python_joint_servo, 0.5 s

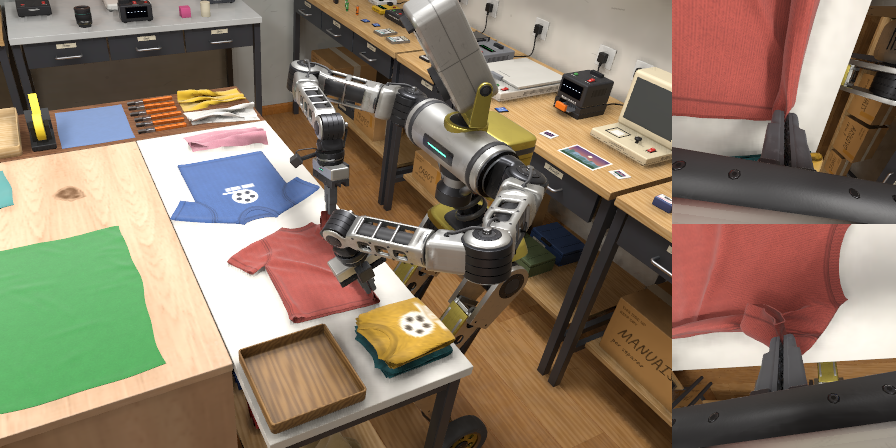R joints 100 46 -93 128 -83 76 -97, 336 -96 950, 4 21 -98, -1 -98 -21, 2. L joints 98 39 -106 101 -63 89 -34, 362 151 904, -42 -4 -91, -91 3 41, 3. Torso joints 368. Base. Camera 905 961 1767, -39 -71 -58, -89 45 5
right.servo_j([1.741, 0.802, -1.630, 2.238, -1.448, 1.329, -1.691])
right.gripper.move(0.002)
left.servo_j([1.714, 0.685, -1.850, 1.760, -1.103, 1.551, -0.589])
left.gripper.move(0.003)
torso.move(0.368)
base.move(0.000, 0.000, 0.000)

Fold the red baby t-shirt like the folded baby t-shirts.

right.servo_j([1.861, 0.674, -1.603, 2.361, -1.342, 1.455, -1.445])
right.gripper.move(0.000)
left.servo_j([1.760, 0.759, -1.851, 1.956, -1.210, 1.463, -0.469])
left.gripper.move(0.006)
